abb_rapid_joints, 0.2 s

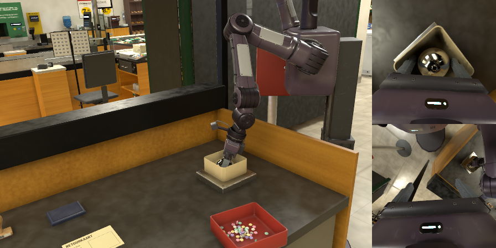R joints 165 7 -123 78 59 109 -67, 307 38 585, 0 0 -100, 0 100 0, 110. L joints 117 2 133 119 48 -14 -24, 399 430 51, 36 0 -93, -1 -100 0, 92. Torso joints 814. Camera 315 1538 632, 18 -92 -34, -98 -17 -5
T_ROB_R: MoveAbsJ [165.2,7.5,-122.8,77.7,58.7,109.4,-67.0], vmax, fine, tool0;
T_ROB_R: g_MoveTo 110.0;
T_ROB_L: MoveAbsJ [116.9,2.3,133.1,118.8,48.3,-13.8,-24.2], vmax, fine, tool0;
T_ROB_L: g_MoveTo 91.5;
Set_torso [814.1];

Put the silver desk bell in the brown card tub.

T_ROB_R: MoveAbsJ [165.3,7.6,-122.9,77.8,58.8,109.4,-66.9], vmax, fine, tool0;
T_ROB_L: MoveAbsJ [120.1,1.1,131.5,120.8,49.0,-11.5,-24.8], vmax, fine, tool0;
